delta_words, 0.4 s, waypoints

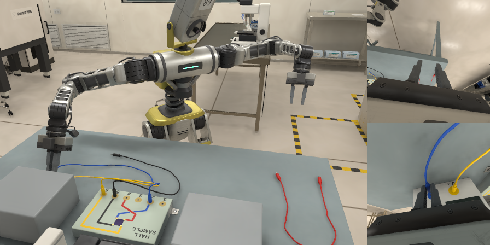R -477 628 856, -12 87 -48, 97 0 -25, 10. L 475 520 1171, -13 91 -40, 95 0 -31, 34. Base. Camera 684, -1 46 89, 100 2 0

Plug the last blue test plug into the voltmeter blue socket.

R left 4 down 7 near 18 tipaway 0 close 10 L right 0
